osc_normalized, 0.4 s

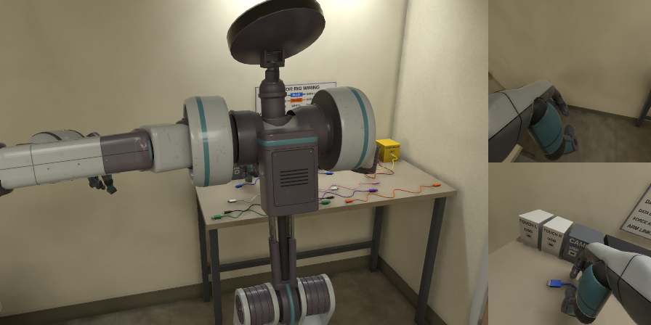R 792 -94 36, -1 26 -96, 100 2 0, 10, tips 24 36 133, 26 80 135, 9 54 93. L 430 516 218, 16 -20 -97, -78 -63 0, 11, tips 24 -36 134, 26 -81 135, 8 -54 93. Base. Camera -950 306 817, 91 -21 -36, -23 -97 -2

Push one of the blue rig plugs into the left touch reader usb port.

[0.039, 0.050, -0.071, -0.004, -0.005, 0.301, 0.83, 0.000, 0.000, 0.000, 0.000, 0.000, 0.000, 0.000, 0.000, 0.000, 0.000, 0.000, 0.000, 0.000, 0.000, 0.000, 0.81, 0.000, 0.000, 0.000, 0.000, 0.000, 0.000, 0.000, 0.000, 0.000, 0.000, 0.000, 0.000]
